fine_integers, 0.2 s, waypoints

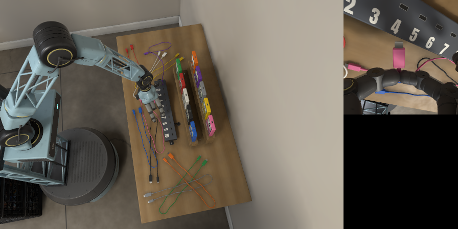R 641 200 70, 6 -15 -99, 48 -86 16, 0, tips 0 -13 158, 30 95 176, 0 6 160, -30 96 176. Base. Camera 737 -374 1420, 2 35 -94, 100 -6 0
64130,19966,7020,28876,7539,280,0,0,-1348,15757,3034,9541,17610,0,629,15971,-3034,9555,17563,0,0,0

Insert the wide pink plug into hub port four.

64050,19502,7036,27190,12453,739,0,0,-853,15458,3034,9577,17572,0,-134,15509,-3034,9504,17608,-13,0,-2
